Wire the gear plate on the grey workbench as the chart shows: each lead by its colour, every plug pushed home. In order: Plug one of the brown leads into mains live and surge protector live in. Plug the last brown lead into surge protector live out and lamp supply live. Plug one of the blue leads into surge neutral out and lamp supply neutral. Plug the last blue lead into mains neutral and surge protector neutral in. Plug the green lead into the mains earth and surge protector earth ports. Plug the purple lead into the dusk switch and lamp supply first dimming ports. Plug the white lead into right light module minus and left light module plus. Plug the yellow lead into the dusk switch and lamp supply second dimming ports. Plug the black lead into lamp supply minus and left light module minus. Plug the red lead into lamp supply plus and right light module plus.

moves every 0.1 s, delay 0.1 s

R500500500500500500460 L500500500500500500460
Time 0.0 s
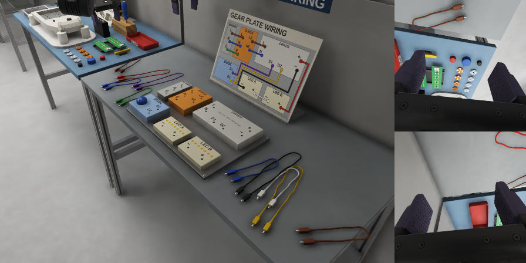C539 R480617624500600500422500437094e542572570 L391622604500600500422500437094e394576522

R500500495500500500460 L502499496499500499460
R501500488499500499460 L505498489499500499460
R502500475497499498500 L510498476497501498500
R503499463496499497460 L516496464495501496460
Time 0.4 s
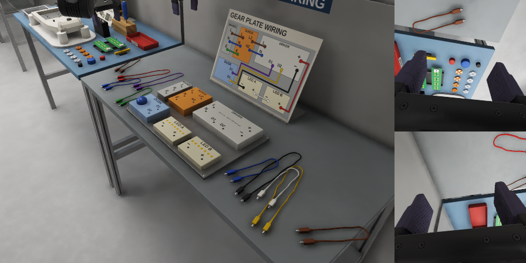C539 R480617620501600499422500437088e542572569 L393622600501600499422500437086e395577520

R503499454496499497460 L520495456494501495460
R503499450496498496460 L521495452493501495460
R503499448495498496460 L522494451493501495462
R504499448495499496500 L522494451493501495500
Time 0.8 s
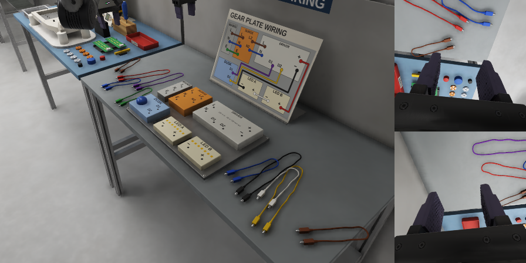C539 R482616599507600493424500435052e546571559 L402619581508599490421500438050e399581506

R504500448495499496500 L523494452493501495500
R503500449495498496500 L523495452493502495500e493503465
R503499449495498496500 L522495452493502495500e467500467
R502499448495499496500 L520494451492501495500e460497470
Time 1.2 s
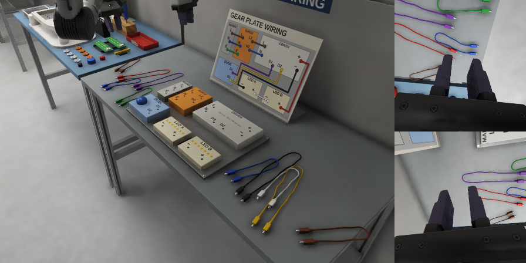C539 R484616577513598486426500433025e549568546 L412617560515597480420500440026e401584490

R503499448495499496500 L522494450492501494500e469495471
R504499449495498496500 L523494451492501494500e480494471
R503499450495498496500 L522495451492501495500e487495470
R503500453496499496500 L522495451493501495500e486494472
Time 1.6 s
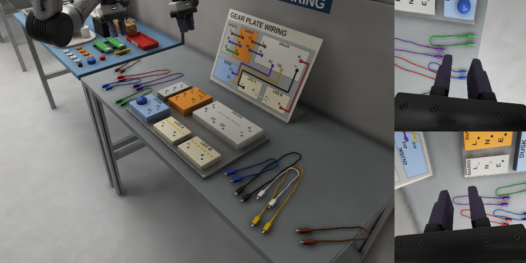C539 R485616554519596479427500431025e551563534 L422614538522593469419500442026e388582477

R503500462497499497500 L523495451493501495500e480491476
R502499474497499498500 L522494451492501495500e475489481
R501499486 L522495454493501494500e474489485
R500500495 L520495455493501495500e474489490
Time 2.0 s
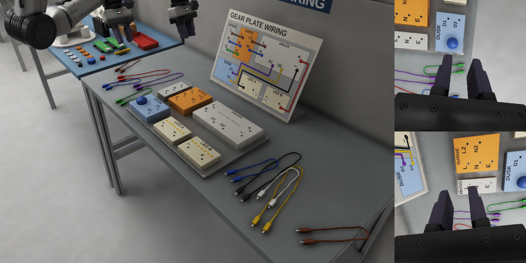C539 R486615539524594475428500430025e552559526 L432611517528587459418500443026e380579466

L517496463494501496500e477490495
L511498475496500497500e483493500
L506499487e490496501
L502499495499500499500e496499501
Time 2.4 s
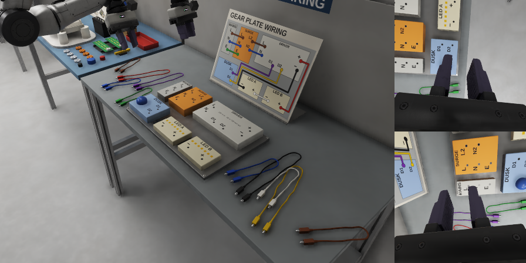C539 R486615538524594475428500430025e552559525 L439610502532583453417500444026e371575463

R500500500
hold
hold
B501500498
B503500493
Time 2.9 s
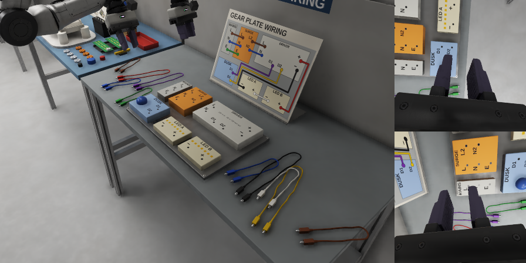C539 R486615538524594475428500430025e552559525 L439610502532582453417500444026e370574463

B505500487
B508500480
B512500473
B515501466
